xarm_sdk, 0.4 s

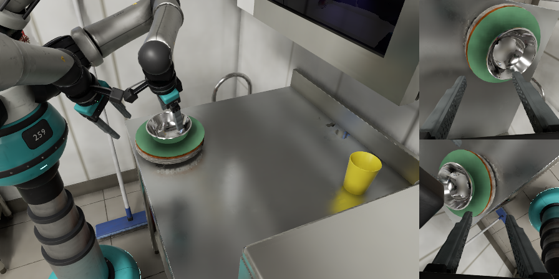R 181 148 205, 5 48 -88, -4 -88 -48, 50. L 266 257 186, -13 39 -91, -82 47 32, 69. Camera 639 -343 660, -31 72 -62, 92 40 0
right.set_servo_cartesian([181.4, 147.6, 204.6, -151.4, -1.3, -3.3])
right.set_gripper_position(528)
left.set_servo_cartesian([266.0, 256.8, 186.2, 160.9, 15.1, -125.1])
left.set_gripper_position(736)

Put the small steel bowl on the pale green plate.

finish()
